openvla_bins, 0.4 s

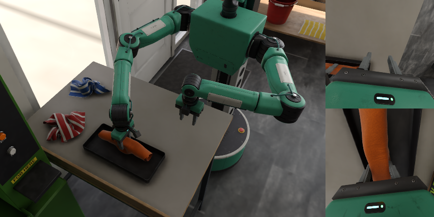R -174 156 1320, -1 66 75, -50 65 -57, 48. L 112 49 1270, 0 66 75, 86 38 -33, 50. Base. Camera 1941, 0 -66 -75

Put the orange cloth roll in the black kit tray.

126 132 128 128 128 128 103 128 128 128 128 128 128 116 128 128 128
